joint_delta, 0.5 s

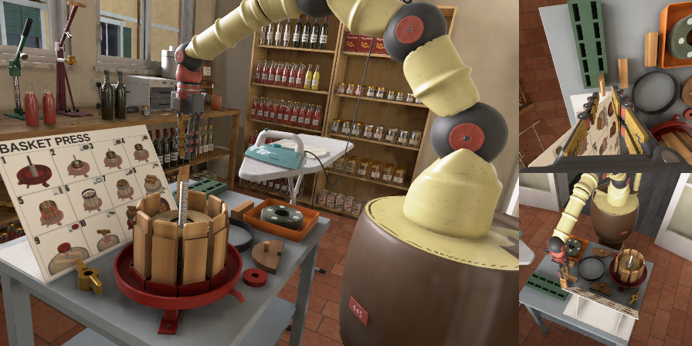R joints 52 37 21 60 0 61 -92, 482 -576 196, 0 1 -100, -64 77 1, 26. Torso joints 255. Base. Camera 644 466 460, -36 -89 -29, -93 34 11

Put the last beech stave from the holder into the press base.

R501518501489494487464500 B500500500
